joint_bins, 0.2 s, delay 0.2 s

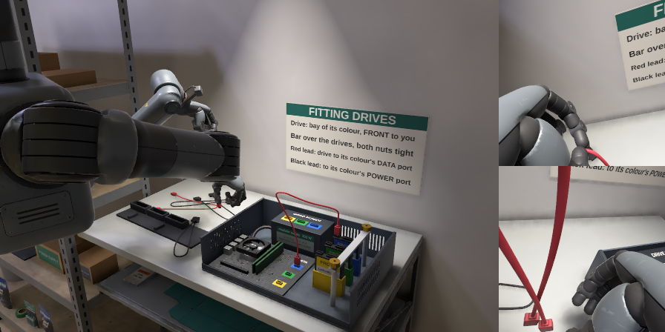R joints 75 3 -90 67 45 -65 122, 574 218 112, -5 34 -94, 92 -35 -18, 26, tips 17 26 124, 25 68 125, 6 68 124, -13 40 67. L joints 17 32 -8 126 10 -99 67, 569 283 302, 24 -20 -95, -77 -64 -7, 0, tips 17 -38 107, 24 -51 109, 6 -45 65, -13 -42 58. Torso joints 713. Base. Camera 10 -790 636, 51 79 -34, 83 -55 -3

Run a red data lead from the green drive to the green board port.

130 125 126 125 131 130 128 69 128 128 128 128 128 128 128 128 128 128 128 128 127 128 128 128 128 129 128 0 128 128 128 128 128 128 128 128 128 128 128 128 129 128 128 128
